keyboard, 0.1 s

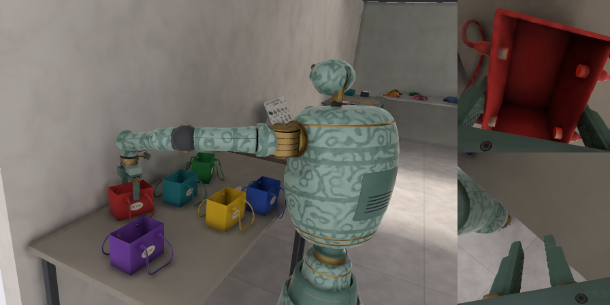R 368 526 1568, -15 99 -7, -45 0 89, 25. L -353 600 1248, 0 100 0, 64 0 -77, 90. Base. Camera 688, 2 31 95, 100 -6 0

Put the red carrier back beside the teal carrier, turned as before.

R> z37 L> z19
